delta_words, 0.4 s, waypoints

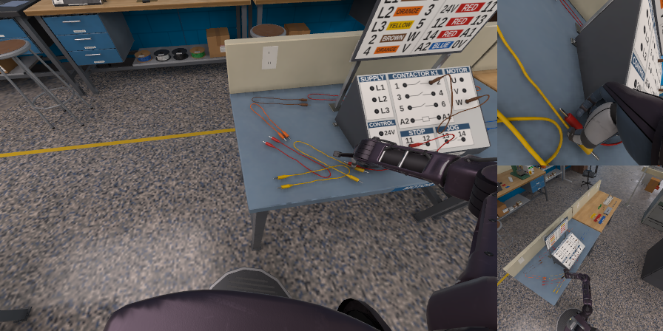R 399 569 414, 17 98 -3, 45 -5 89, 11, tips 12 23 104, 13 56 105, 6 36 62, -8 34 55, -18 33 50. Base. Head 6 55. Camera 582, 0 82 58, 100 0 0

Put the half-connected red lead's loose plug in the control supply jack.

R down 4 near 1 close 11t501512498i501488498m500500497r500500496l501500498 B500499500
